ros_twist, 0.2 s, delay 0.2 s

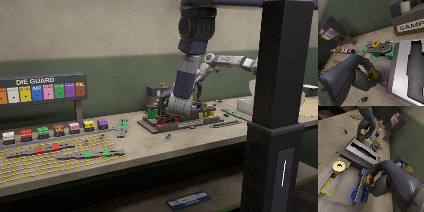R 561 -120 113, 0 -1 -100, 13 99 -1, 25, tips 14 26 124, 24 67 125, 7 66 125, -10 40 66, -21 39 59. L 457 107 94, -1 0 -100, -72 -70 1, 25, tips 16 -26 124, 24 -65 125, 6 -65 125, -10 -40 65, -22 -39 59. Base. Camera -778 804 518, 85 -45 -27, -46 -89 1

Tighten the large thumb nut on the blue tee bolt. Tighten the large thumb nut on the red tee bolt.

right_twist: {linear: {x: 0.004, y: 0.005, z: -0.004}, angular: {x: -0.02, y: 0.01, z: -1.68}}
right_gripper: {position: 0.009}
right_thumb: {thumb_x: 0.000, thumb_y: 0.021, thumb_z: -0.011}
right_index: {index_x: -0.005, index_y: -0.009, index_z: -0.005}
right_middle: {middle_x: 0.002, middle_y: -0.006, middle_z: -0.005}
right_ring: {ring_x: 0.000, ring_y: 0.003, ring_z: -0.009}
right_little: {little_x: 0.000, little_y: 0.000, little_z: 0.000}
left_twist: {linear: {x: -0.002, y: 0.003, z: -0.001}, angular: {x: 0.01, y: 0.00, z: -1.74}}
left_gripper: {position: 0.009}
left_thumb: {thumb_x: 0.000, thumb_y: 0.000, thumb_z: 0.000}
left_index: {index_x: -0.005, index_y: 0.009, index_z: -0.002}
left_middle: {middle_x: 0.000, middle_y: 0.000, middle_z: 0.000}
left_ring: {ring_x: 0.000, ring_y: 0.000, ring_z: -0.011}
left_little: {little_x: 0.003, little_y: -0.005, little_z: -0.008}
cmd_vel: {linear: {x: 0.000, y: 0.000}, angular: {z: 0.00}}
